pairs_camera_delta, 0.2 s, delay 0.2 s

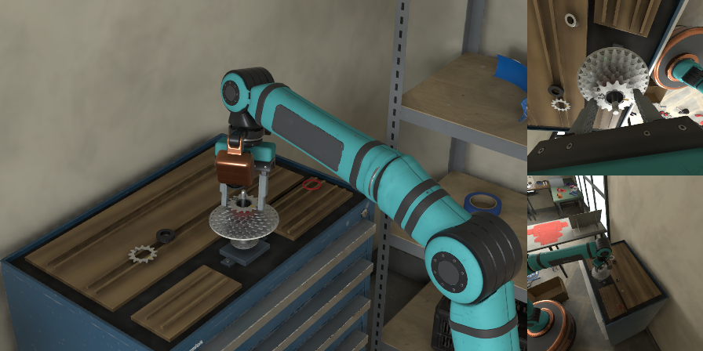R -40 51 1735, -5 95 30, 97 11 -20, 63. Camera 1073, -1 -85 -52

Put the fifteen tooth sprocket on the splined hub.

position x=+0 y=+2 z=+0 rotation rx=+0.2 ry=+0.1 rz=-0.1 grip=-10
